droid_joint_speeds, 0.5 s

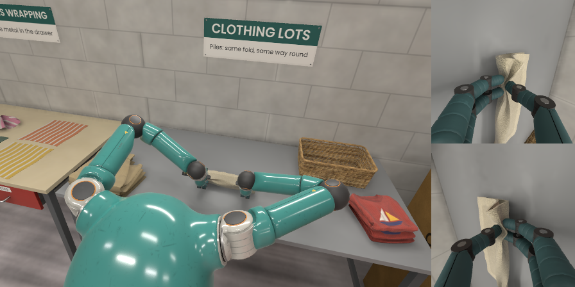R joints 107 85 -86 137 -137 68 91, 530 -224 44, 67 1 -75, -75 0 -67, 0, tips 0 -10 145, 12 7 144, -12 5 146. L joints 135 35 -104 114 -122 78 118, 533 -21 47, 67 3 -74, 74 0 67, 0, tips 0 11 146, 12 -7 145, -12 -6 145. Torso joints 360. Base. Camera -377 -259 828, 84 18 -52, 23 -97 4

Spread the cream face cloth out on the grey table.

[0.03, 0.01, -0.12, 0.09, -0.11, 0.02, 0.12, 1.00, 0.000, 0.000, 0.000, 0.000, 0.000, 0.000, 0.000, 0.000, 0.000, -0.03, -0.01, -0.01, 0.09, -0.08, 0.03, 0.11, 1.00, 0.000, 0.000, 0.000, 0.000, 0.000, 0.000, 0.000, 0.000, 0.000, -0.003, 0.000, 0.000, 0.000]
